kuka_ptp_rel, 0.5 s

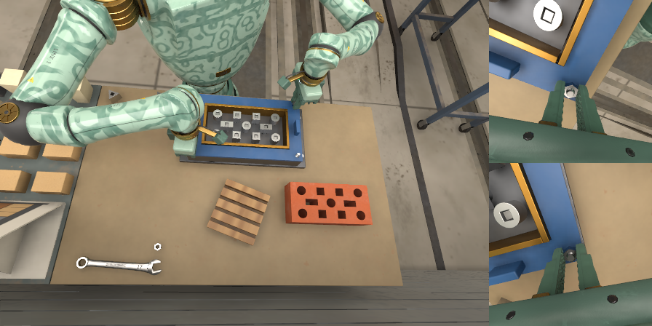R joints 84 57 -76 130 -137 119 156, 382 -233 79, 0 0 -100, 83 -56 0, 16. L joints 72 35 -64 124 130 -140 -155, 392 124 79, 0 0 -100, -94 34 0, 16. Torso joints 279. Base. Camera 638 -283 691, -23 24 -94, 50 86 10

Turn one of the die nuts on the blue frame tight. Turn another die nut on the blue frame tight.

R: PTP_REL {A1 1.38, A2 0.08, A3 -1.61, A4 0.07, A5 0.90, A6 -1.19, A7 -9.43}
R: GRIP(28.1)
L: PTP_REL {A1 2.06, A2 0.76, A3 -2.23, A4 0.03, A5 -1.36, A6 3.27, A7 9.07}
L: GRIP(28.1)
